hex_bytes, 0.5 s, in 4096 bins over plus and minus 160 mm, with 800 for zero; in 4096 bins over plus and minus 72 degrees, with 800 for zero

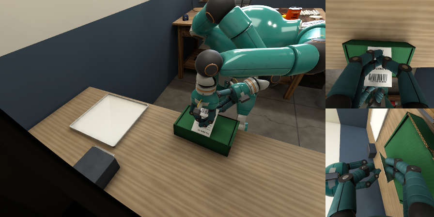R 153 422 458, -90 40 -17, 36 90 23, 24, tips 0 -21 145, 12 20 146, -12 20 146. L 108 439 393, 1 100 1, -85 0 53, 0, tips 0 0 142, 12 -1 145, -12 1 144. Base. Camera 576, -6 67 74, 100 8 0

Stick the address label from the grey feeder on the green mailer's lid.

8779AD7F8800800800CF680080080080080080080080C80D759803884800800800FFF8008118028007E28048007F380D800800800
